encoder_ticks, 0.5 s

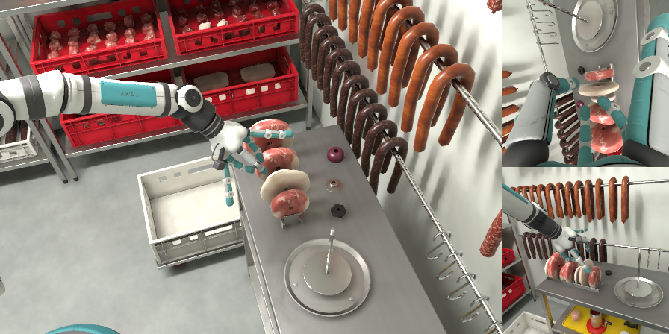R joints 8 44 77 -47 38 -60, 795 -220 246, 40 -51 -76, 20 86 -47, 44, tips 0 -30 147, 112 -36 130, 17 24 146, -18 24 147, -109 -35 133. Torso joints 798. Base. Camera 350 -848 1163, 36 53 -77, 78 -62 -6
2143,2545,2925,1511,2475,1363,44,0,-30,147,112,-36,130,17,24,146,-18,24,147,-109,-35,133,798,0,0,2048

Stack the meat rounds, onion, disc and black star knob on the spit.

2045,2572,2938,1479,2384,1666,44,0,-30,147,114,-38,127,17,24,146,-18,24,147,-113,-37,128,798,0,0,2048
